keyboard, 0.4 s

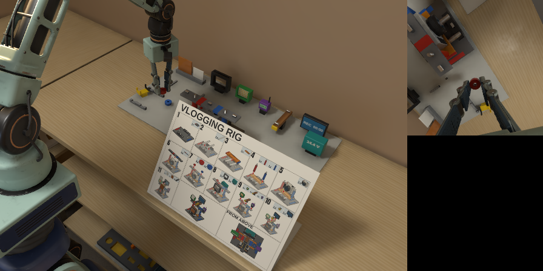R -101 766 1043, 0 100 0, -83 0 -56, 26. Base. Camera 912, 3 69 73, 100 -5 0

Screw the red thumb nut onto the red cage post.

> d56 r35 s18 q38 x25
